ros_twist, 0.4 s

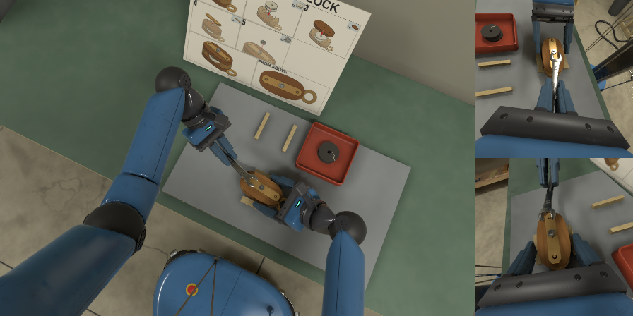R 446 44 53, 10 79 -60, 99 -13 0, 72. L 475 167 101, -23 -67 -71, -94 34 0, 12. Base. Camera 279 55 950, 23 10 -97, 44 -90 1

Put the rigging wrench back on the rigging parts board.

right_twist: {linear: {x: -0.020, y: -0.060, z: 0.052}, angular: {x: 0.00, y: 0.00, z: -0.03}}
right_gripper: {position: 0.072}
left_twist: {linear: {x: 0.001, y: -0.018, z: 0.003}, angular: {x: 0.00, y: 0.00, z: 0.02}}
left_gripper: {position: 0.000}
cmd_vel: {linear: {x: 0.000, y: 0.000}, angular: {z: 0.000}}
